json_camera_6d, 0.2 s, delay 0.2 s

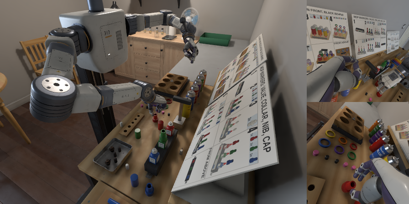R 12 53 826, 1 80 60, 67 -44 59, 27, tips 15 26 124, 24 68 125, 6 68 125, -10 40 66, -21 39 59. L 161 -228 834, -56 83 -3, -68 -43 59, 0, tips 33 -78 95, 28 -110 121, 5 -40 64, -9 -38 59, -22 -37 55. Base. Camera 601, -1 -80 -60
{"right": {"position": [0.012, 0.053, 0.826], "rotation": [-0.738, -0.399, 0.544, 0.675, -0.444, 0.590], "gripper": 0.027, "thumb": [0.015, 0.026, 0.124], "index": [0.024, 0.068, 0.125], "middle": [0.006, 0.068, 0.125], "ring": [-0.010, 0.040, 0.066], "little": [-0.021, 0.039, 0.059]}, "left": {"position": [0.161, -0.228, 0.834], "rotation": [-0.479, -0.353, -0.804, -0.677, -0.434, 0.594], "gripper": 0.000, "thumb": [0.033, -0.078, 0.095], "index": [0.028, -0.110, 0.121], "middle": [0.005, -0.040, 0.064], "ring": [-0.009, -0.038, 0.059], "little": [-0.022, -0.037, 0.055]}, "base": [0.000, 0.000, 0.000]}

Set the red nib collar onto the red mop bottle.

{"right": {"position": [0.011, 0.068, 0.837], "rotation": [-0.737, -0.400, 0.545, 0.676, -0.443, 0.589], "gripper": 0.027, "thumb": [0.015, 0.026, 0.124], "index": [0.024, 0.068, 0.125], "middle": [0.006, 0.068, 0.125], "ring": [-0.010, 0.040, 0.067], "little": [-0.021, 0.039, 0.059]}, "left": {"position": [0.161, -0.227, 0.834], "rotation": [-0.479, -0.353, -0.804, -0.677, -0.434, 0.594], "gripper": 0.000, "thumb": [0.033, -0.078, 0.095], "index": [0.028, -0.111, 0.121], "middle": [0.005, -0.041, 0.064], "ring": [-0.010, -0.038, 0.058], "little": [-0.022, -0.037, 0.054]}, "base": [0.000, 0.000, 0.000]}
